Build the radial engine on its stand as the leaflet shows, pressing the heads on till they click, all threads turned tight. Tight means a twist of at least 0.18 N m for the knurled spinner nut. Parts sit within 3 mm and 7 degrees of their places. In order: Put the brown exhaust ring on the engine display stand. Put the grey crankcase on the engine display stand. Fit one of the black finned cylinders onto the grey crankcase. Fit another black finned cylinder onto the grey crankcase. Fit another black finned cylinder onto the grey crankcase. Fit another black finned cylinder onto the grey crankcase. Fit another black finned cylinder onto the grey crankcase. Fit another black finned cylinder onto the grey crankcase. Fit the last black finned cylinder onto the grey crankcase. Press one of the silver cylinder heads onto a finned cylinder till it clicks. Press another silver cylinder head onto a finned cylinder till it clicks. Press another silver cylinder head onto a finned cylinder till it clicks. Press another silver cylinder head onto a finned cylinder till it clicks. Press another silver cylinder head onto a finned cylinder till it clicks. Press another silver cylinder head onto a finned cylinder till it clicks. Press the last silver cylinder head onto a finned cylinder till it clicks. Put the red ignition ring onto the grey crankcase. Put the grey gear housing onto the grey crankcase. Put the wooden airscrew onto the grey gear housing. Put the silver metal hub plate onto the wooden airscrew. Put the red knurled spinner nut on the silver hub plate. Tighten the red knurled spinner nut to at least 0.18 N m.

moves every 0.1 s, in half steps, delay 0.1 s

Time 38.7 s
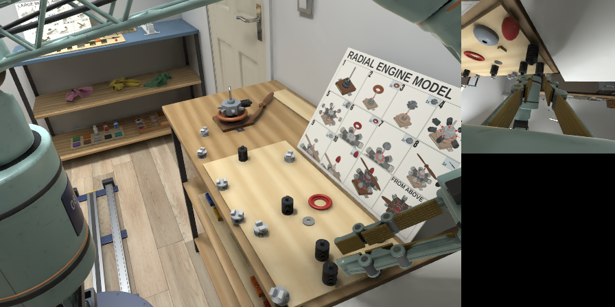C532 R543614358415552512486500401033e525496369

R474534505
R476530504
R480524502
R488518500
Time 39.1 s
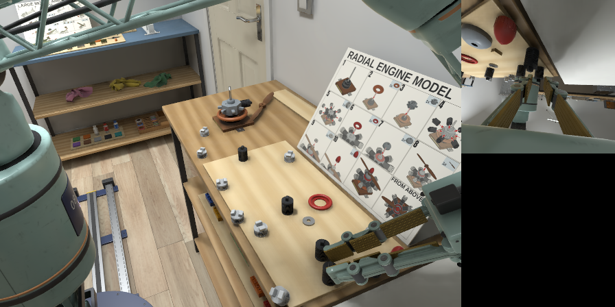C532 R538621358415551509489500401033e526497370

R494508501
hold
R500500500
hold
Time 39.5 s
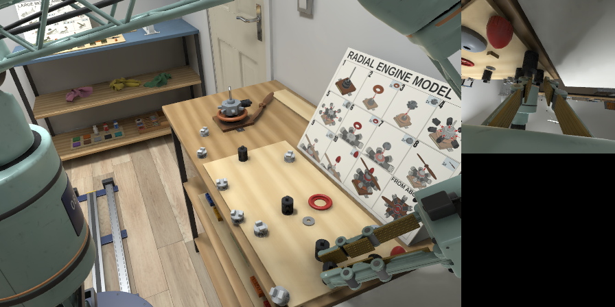C532 R536622359415551510489500401033e526497370

R500500500500498500491
hold
hold
hold
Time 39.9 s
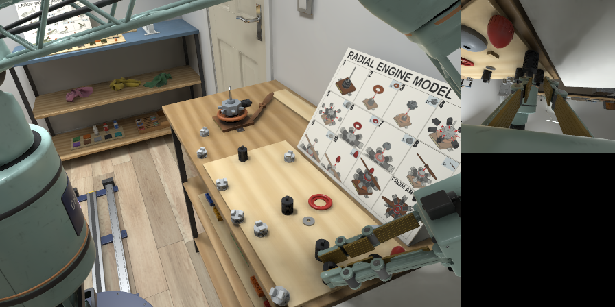C532 R536622359415551509490500401025e526497370

hold
hold
R500476502
R498452509500498498500
R490436532495486493500
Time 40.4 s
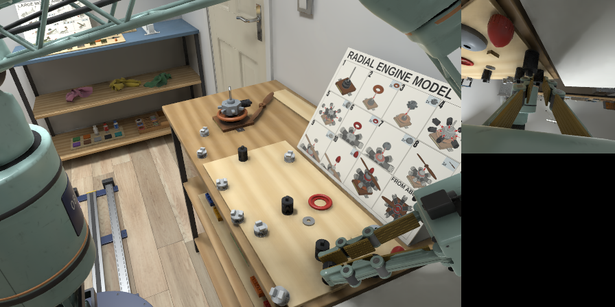C532 R536619359415551509490500401025e525492371

R481438561490474488500
R478450577485462483500
R477464573483454477500
R479478571485452474500
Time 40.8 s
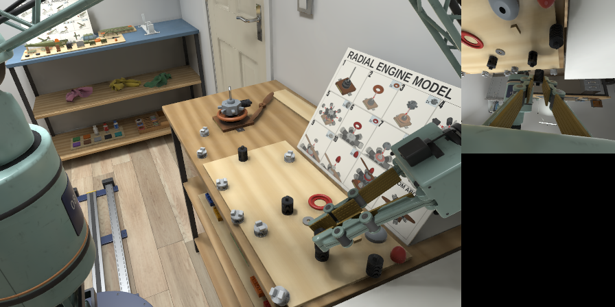C532 R532608371421560488510492401025e519467393

R478482569489452474500
R480486569493450475500
R481488571499450474500
R481490571503450475500
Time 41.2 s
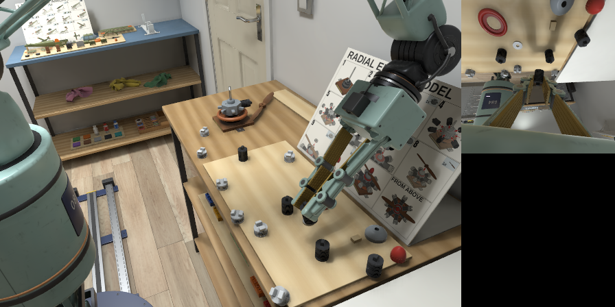C532 R528605385443570458541480411025e507446419

R481490571508450476500
R479492575512452477500
R476494578516452479500
R477496582521454480500
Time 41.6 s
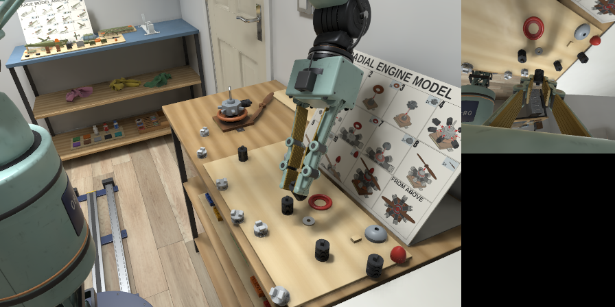C532 R523603401475580446567474431025e491429436

R475498586523454483500
R472498589526454487500
R473502593530456488500
R471504595535458491500
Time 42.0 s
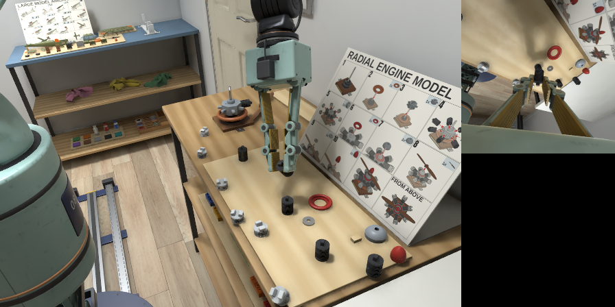C532 R518603419503589454585474454025e475416444

R470506599540460495500
R469508604543462500500
R467508604545464504500
R469512604548468505500
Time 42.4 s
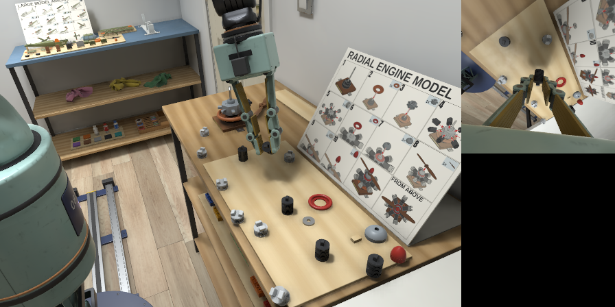C532 R512604438516596477594478473025e467410445

R466516602550470509500
R466520602552470508500
R470522601555472510500
R472524601553474512500
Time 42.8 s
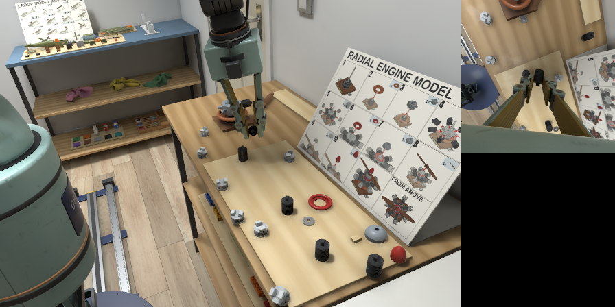C532 R503606464513598517599488493025e469410440

R472528599550474517500
R474530599542476517500
R478534592533480514500
R485536574522484510500
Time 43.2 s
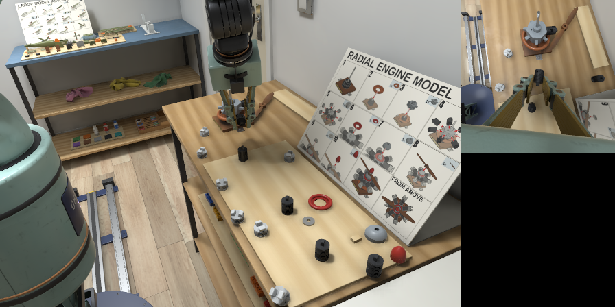C532 R496612485497589545600498509025e481421442

R495536550511488506500
R503524526
hold
R506502499
